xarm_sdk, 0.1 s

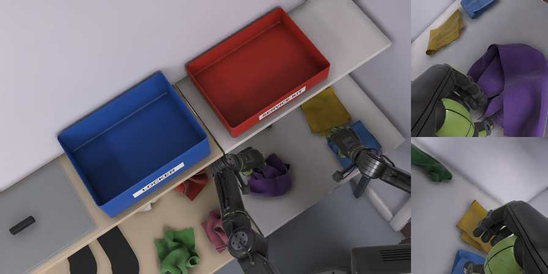R 480 -271 97, 24 -4 -97, 96 -10 24, 37, tips 15 21 125, 21 73 126, 4 73 125, -12 73 122, -28 75 109. L 583 -14 33, -1 0 -100, 2 100 0, 21, tips 15 -29 124, 21 -65 125, 4 -65 125, -12 -65 121, -27 -68 109. Base. Camera 52 321 1932, 36 -13 -92, -55 -83 -10
right.set_servo_cartesian([479.6, -270.8, 97.5, 165.8, 0.7, 83.7])
right.set_gripper_position(326)
right.move_thumb(14.9, 20.9, 124.7)
right.move_index(21.2, 72.7, 125.6)
right.move_middle(4.0, 72.7, 125.4)
right.move_ring(-12.5, 73.2, 121.8)
right.move_little(-27.6, 75.4, 109.4)
left.set_servo_cartesian([582.8, -14.3, 33.4, -179.9, -0.4, 179.1])
left.set_gripper_position(185)
left.move_thumb(15.1, -29.0, 124.4)
left.move_index(21.0, -64.6, 125.4)
left.move_middle(3.8, -65.2, 125.1)
left.move_ring(-12.3, -65.3, 121.4)
left.move_little(-27.3, -67.6, 109.5)
base.move(0.0, 0.0, 0.0)

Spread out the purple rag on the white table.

right.set_servo_cartesian([479.6, -271.4, 93.1, 165.8, 0.7, 83.7])
right.set_gripper_position(324)
right.move_thumb(15.2, 21.5, 124.4)
right.move_index(21.2, 72.8, 125.6)
right.move_middle(4.1, 73.0, 125.3)
right.move_ring(-12.4, 73.2, 121.8)
left.set_servo_cartesian([582.2, -14.9, 29.1, -179.9, -0.5, 179.0])
left.set_gripper_position(180)
left.move_thumb(15.3, -29.3, 124.8)
left.move_index(21.0, -64.5, 125.5)
left.move_middle(3.8, -65.1, 125.1)
left.move_ring(-12.3, -65.2, 121.5)
left.move_little(-27.2, -66.8, 109.5)
base.move(-0.2, 0.0, 0.0)
